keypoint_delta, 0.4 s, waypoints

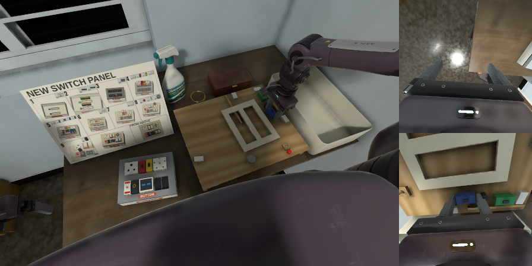R 302 617 456, 0 100 0, -36 0 93, 51. L -490 570 51, 0 100 0, 94 0 34, 110. Base. Head -20 60. Camera 697, 0 87 50, 100 0 0

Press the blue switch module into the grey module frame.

R499500501486499537515499462 L500500500 B500500500
